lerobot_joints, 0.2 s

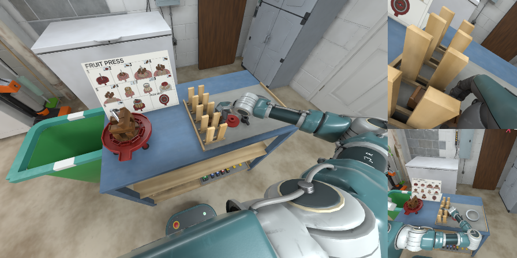R joints 39 76 -59 112 49 -47 53, 506 -305 42, 0 13 -99, 100 -8 -1, 39, tips 15 20 124, 23 74 125, 6 74 126, -10 40 66, -21 39 59. Torso joints 712. Base. Head -18 55. Camera 121 -28 592, 54 -18 -82, -32 -95 0
{"j1.pos": 39.4, "j2.pos": 76.1, "j3.pos": -58.6, "j4.pos": 111.7, "j5.pos": 48.6, "j6.pos": -46.7, "j7.pos": 53.4, "grip.pos": 41, "thumb_x.pos": 14.5, "thumb_y.pos": 19.7, "thumb_z.pos": 124.4, "index_x.pos": 23.4, "index_y.pos": 73.5, "index_z.pos": 125.4, "middle_x.pos": 5.9, "middle_y.pos": 74.1, "middle_z.pos": 125.8, "ring_x.pos": -9.7, "ring_y.pos": 40.2, "ring_z.pos": 66.2, "little_x.pos": -21.3, "little_y.pos": 39.2, "little_z.pos": 59.5, "t1.pos": 711.7, "forward.pos": 0.0, "left.pos": 0.0, "turn_left.pos": 0.0, "pan.pos": -18.5, "tilt.pos": 55.1}

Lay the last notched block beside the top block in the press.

{"j1.pos": 39.4, "j2.pos": 76.1, "j3.pos": -58.6, "j4.pos": 111.7, "j5.pos": 48.5, "j6.pos": -46.7, "j7.pos": 53.5, "grip.pos": 36, "thumb_x.pos": 14.5, "thumb_y.pos": 23.7, "thumb_z.pos": 124.3, "index_x.pos": 23.4, "index_y.pos": 70.5, "index_z.pos": 125.4, "middle_x.pos": 5.9, "middle_y.pos": 70.1, "middle_z.pos": 124.8, "ring_x.pos": -9.7, "ring_y.pos": 40.6, "ring_z.pos": 65.9, "little_x.pos": -21.1, "little_y.pos": 39.3, "little_z.pos": 59.4, "t1.pos": 711.8, "forward.pos": 0.0, "left.pos": -0.1, "turn_left.pos": 0.0, "pan.pos": -18.4, "tilt.pos": 55.1}
